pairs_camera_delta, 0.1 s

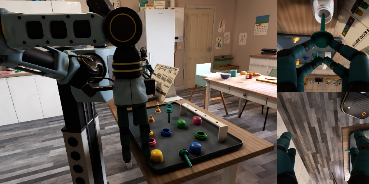R -14 95 371, 5 96 29, -16 -28 95, 112, tips 19 -66 131, 19 66 131, -19 66 131, -19 -66 131. L 86 -129 1383, 24 95 -20, 91 -15 38, 24, tips 18 19 131, 19 -21 131, -19 -7 127, -19 8 127. Base. Camera 492, -5 -96 -29

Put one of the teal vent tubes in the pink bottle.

R: position x=+0 y=+0 z=+0 thumb thumb_x=+0 thumb_y=+0 thumb_z=+0 index index_x=+0 index_y=+0 index_z=+0 middle middle_x=+0 middle_y=+0 middle_z=+0 ring ring_x=+0 ring_y=+0 ring_z=+0 | L: position x=+2 y=+42 z=+14 rotation rx=+0.2 ry=+0.1 rz=-0.3 grip=-15 thumb thumb_x=+0 thumb_y=-7 thumb_z=-2 index index_x=+0 index_y=+11 index_z=-4 middle middle_x=+0 middle_y=+1 middle_z=+0 ring ring_x=+0 ring_y=-1 ring_z=+0 | base forward=+0 left=+0 turn_left=+0.0
